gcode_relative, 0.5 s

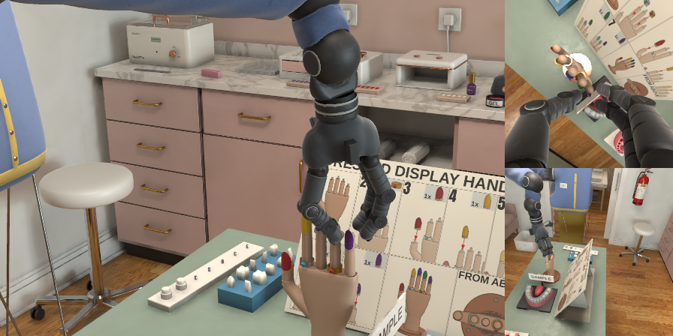R 914 -56 249, 6 13 -99, 74 66 13, 22, tips 0 -23 176, 15 22 178, -15 21 178. Camera 1250 -1059 715, -42 85 -33, 90 43 -3

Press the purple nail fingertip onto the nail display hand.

G91 G1 X-24.0 Y-24.5 Z37.0 A-1.1 B-5.1 C2.8 S28.1
M100 (thumb) 0.0 -3.9 0.0
M100 (index) 0.0 3.9 0.2
M100 (middle) 0.0 5.3 0.0
